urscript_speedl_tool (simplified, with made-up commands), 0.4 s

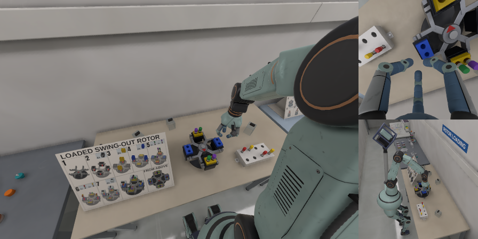R 241 513 382, -2 100 -1, -74 -1 68, 25, tips 0 -21 147, 18 10 147, -18 10 146. Base. Camera 683, 0 73 69, 100 0 0

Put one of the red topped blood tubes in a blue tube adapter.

speedl(in_tool([-0.092, -0.197, 0.036, 0.00, -0.03, -0.06]), a=5)
rq_move(209)
set_thumb([0.000, 0.000, 0.000])
set_index([0.000, 0.000, 0.000])
set_middle([0.000, 0.000, 0.000])
set_base([0.000, 0.000, 0.000])
